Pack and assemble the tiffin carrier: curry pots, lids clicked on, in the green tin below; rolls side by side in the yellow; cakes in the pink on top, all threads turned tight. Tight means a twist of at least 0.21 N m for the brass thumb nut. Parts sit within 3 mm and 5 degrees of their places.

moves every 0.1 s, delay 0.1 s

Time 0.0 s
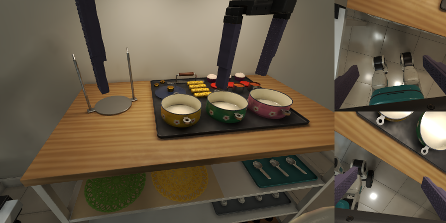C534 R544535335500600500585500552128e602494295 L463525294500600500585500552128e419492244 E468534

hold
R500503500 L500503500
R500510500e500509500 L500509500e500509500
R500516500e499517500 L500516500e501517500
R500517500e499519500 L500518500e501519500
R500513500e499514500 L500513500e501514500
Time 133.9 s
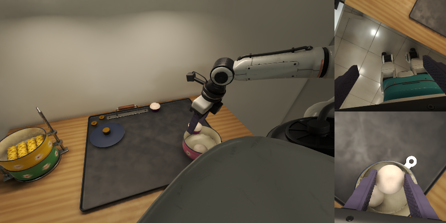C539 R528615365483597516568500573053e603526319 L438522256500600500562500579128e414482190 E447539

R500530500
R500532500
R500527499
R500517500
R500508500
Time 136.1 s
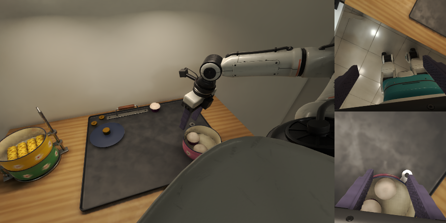C539 R519615376484597516573501568067e594533330 L438522256500600500562500579128e414482190 E447539

R467508543501508500500
R466508544501508500500
R466508545501508500500
R466508545501509500500e451518523
R466507544501509500500
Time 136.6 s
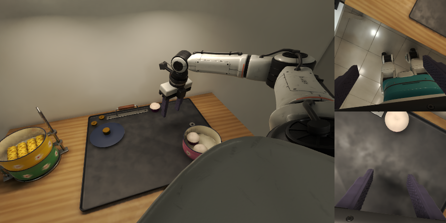C539 R501619400487598518583501556067e571545345 L438522256500600500562500579128e414482190 E447539

R466506544502508500500
R469507542502507500500
R476505533502506500500
R484503523502504500500
R492501513
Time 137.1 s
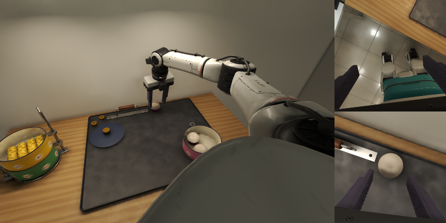C539 R487622418489597519589501546067e545551350 L438522256500600500562500579128e414482190 E447539

hold
hold
hold
hold
hold
hold
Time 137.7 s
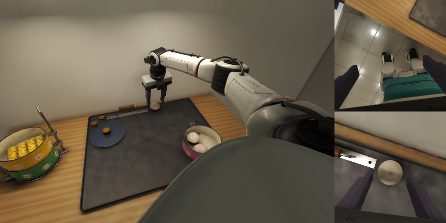C539 R486622420489597521589500546067e544551350 L438522256500600500562500579128e414482190 E447539

R501501500
hold
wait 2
R499505502
R498511503
R497515503500501500500
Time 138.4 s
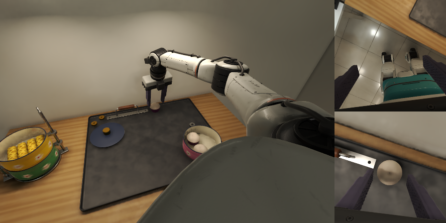C539 R486624420489597521589500546067e543552350 L438522256500600500562500579128e414482190 E447539

R497517504
R498515503
R498512502
hold
hold
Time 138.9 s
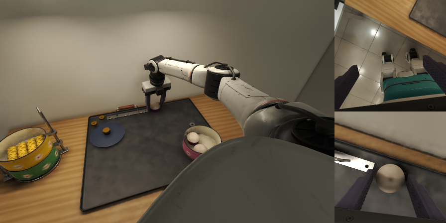C539 R485632422489597521589500545067e538555349 L438522256500600500562500579128e414482190 E447539

R500500501
hold
R499500500500500500486
hold
hold
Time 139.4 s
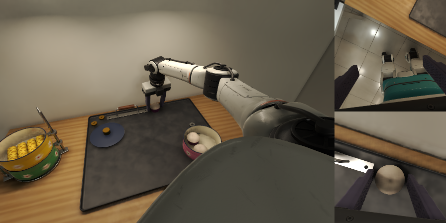C539 R485632422489597521589500545067e538555349 L438522256500600500562500579128e414482190 E447539

hold
hold
hold
hold
hold
hold
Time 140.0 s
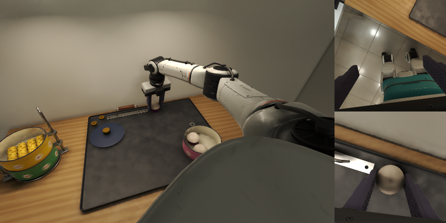C539 R485632422489597521589500545053e538555349 L438522256500600500562500579128e414482190 E447539

R501500500500500500497
R500500500500500500490
R500500500500500500490
hold
R500500500500500500504
hold
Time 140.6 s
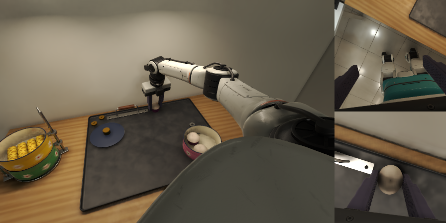C539 R485632422489597521589500545046e538555349 L438522256500600500562500579128e414482190 E447539

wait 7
R500500500500500500497
R500500500500500500508
hold
R499500500
hold
